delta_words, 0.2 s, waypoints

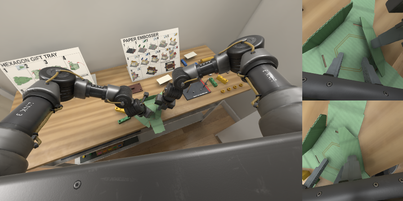R 54 653 351, -27 96 5, 94 28 -18, 0. L -15 663 342, 33 86 38, 76 0 -65, 44. Base. Camera 680, 0 85 53, 100 0 0

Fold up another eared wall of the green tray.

R right 3 up 5 tipaway 0 L down 7 away 1 tipaway 0 open 1 B500500500
